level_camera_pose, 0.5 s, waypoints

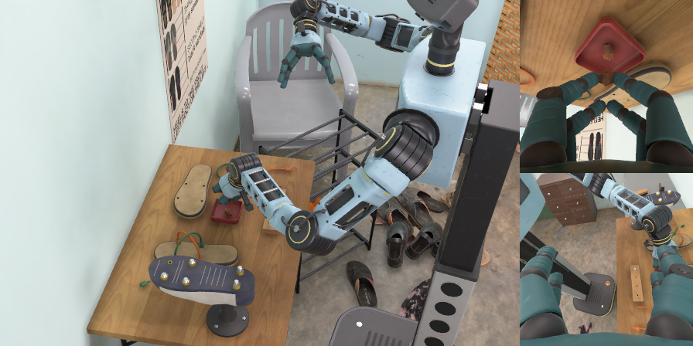R 127 923 1421, -1 51 -86, -97 19 13, 112, tips 19 -66 131, 19 66 131, -19 66 131, -19 -66 131. L -88 1256 1320, -25 86 45, -87 0 -49, 13, tips 19 14 131, 19 -15 131, -19 -8 128, -19 8 128. Base. Camera 1341, 0 66 75, 100 0 0
R532731605499551414403519513112t500500500i500500500m500500500r500500500 L478814580475586545413500451013t500500500i500500500m500500500r500500500 B500500500

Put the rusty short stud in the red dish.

L474826587480586547408500461000t499494498i501510496
